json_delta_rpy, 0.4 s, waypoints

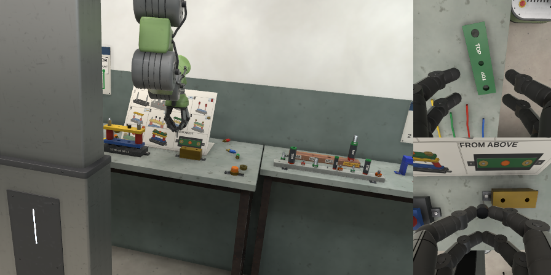R 511 -125 128, 1 0 -100, 0 -100 0, 11, tips 19 -12 146, 18 14 146, -18 5 145, -18 -6 145. L 412 383 127, 0 0 -100, -100 1 0, 56, tips 18 36 146, 18 -36 146, -18 -36 146, -18 36 146. Base. Camera -742 -507 499, 94 19 -30, 22 -97 7

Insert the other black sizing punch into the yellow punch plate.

{"right": {"position": {"x": -2.3, "y": 147.3, "z": 67.4}, "rotation": {"roll": 0.2, "pitch": 0.1, "yaw": 26.6}, "grip": 0.00, "thumb": {"thumb_x": 0.0, "thumb_y": 9.9, "thumb_z": -4.4}, "index": {"index_x": 0.0, "index_y": -15.2, "index_z": -6.3}, "middle": {"middle_x": 0.0, "middle_y": -13.8, "middle_z": -7.3}, "ring": {"ring_x": 0.0, "ring_y": 13.8, "ring_z": -7.3}}, "left": {"position": {"x": 0.7, "y": 0.8, "z": -0.4}, "thumb": {"thumb_x": 0.0, "thumb_y": -0.3, "thumb_z": 0.0}, "index": {"index_x": 0.0, "index_y": 0.2, "index_z": 0.1}, "middle": {"middle_x": 0.0, "middle_y": 0.2, "middle_z": 0.1}, "ring": {"ring_x": 0.0, "ring_y": -0.2, "ring_z": 0.1}}, "base": {"forward": -0.1, "left": 0.0, "turn_left": 0.0}}
